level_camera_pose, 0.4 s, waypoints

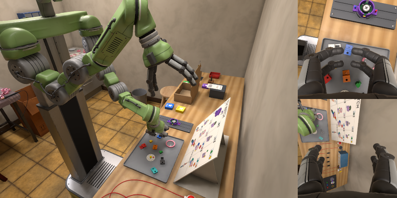R 64 262 497, 42 90 -9, 84 -42 -35, 126, tips 18 -74 147, 18 74 147, -18 74 147, -18 -74 147. L 19 693 730, 14 89 44, 95 0 -30, 16, tips 18 16 131, 18 -16 131, -18 -16 130, -18 16 131. Base. Camera 748, -3 53 85, 100 5 0
R516566374542590491584458465126t500500500i500500500m500500500r500500500 L505673433514589544595500470016t500500500i500500500m500500500r500500500 B500500500

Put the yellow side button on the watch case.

L499675430537587532565500424016t500501500i500499500
